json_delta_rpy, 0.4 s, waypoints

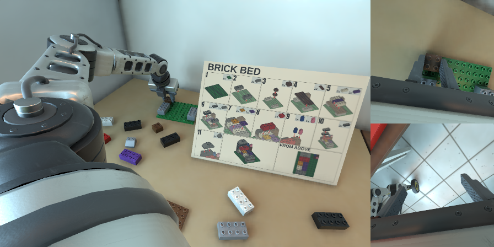R 378 -531 184, 0 0 -100, 0 -100 0, 110. L 430 674 30, 34 26 -90, 61 -79 0, 30. Base. Head 54 40. Camera 88 68 470, 44 62 -65, 81 -58 0

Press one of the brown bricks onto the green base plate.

{"right": {"position": {"x": 0.6, "y": 0.9, "z": 0.3}, "rotation": {"roll": -0.1, "pitch": 0.1, "yaw": 0.0}}, "left": {"position": {"x": 1.2, "y": 1.1, "z": -13.7}, "rotation": {"roll": -0.1, "pitch": 0.2, "yaw": 0.0}, "grip": 0.19}}
